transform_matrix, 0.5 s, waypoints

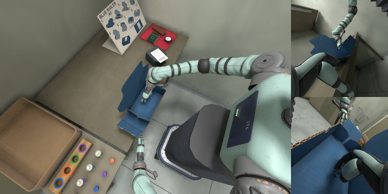R 480 -65 763, 0 1 -100, 15 99 1, 8, tips 12 31 102, 17 50 103, 4 54 103. L 378 202 774, 27 -44 -86, -43 74 -51, 81, tips 12 10 103, 18 -85 105, 4 -89 106. Base. Camera 354 274 1574, 16 -40 -91, -89 -46 5
right matrix: -0.988 0.153 0.005 0.480 0.153 0.988 0.009 -0.065 -0.003 0.009 -1.000 0.763; gripper: 0.008; thumb: 0.012 0.031 0.102; index: 0.017 0.050 0.103; middle: 0.004 0.054 0.103
left matrix: -0.862 -0.432 0.267 0.378 -0.508 0.741 -0.440 0.202 -0.007 -0.515 -0.857 0.774; gripper: 0.081; thumb: 0.012 0.010 0.103; index: 0.018 -0.085 0.105; middle: 0.004 -0.089 0.106
base: 0.000 0.000 0.000

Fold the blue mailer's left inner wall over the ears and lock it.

right matrix: -0.989 0.151 0.000 0.479 0.151 0.989 0.003 -0.067 0.001 0.002 -1.000 0.754; gripper: 0.020; thumb: 0.013 0.024 0.104; index: 0.018 0.056 0.105; middle: 0.004 0.056 0.105
left matrix: -0.977 -0.197 0.078 0.424 -0.211 0.901 -0.379 0.166 0.004 -0.387 -0.922 0.838; thumb: 0.012 0.011 0.103; index: 0.018 -0.089 0.104; middle: 0.002 -0.091 0.105
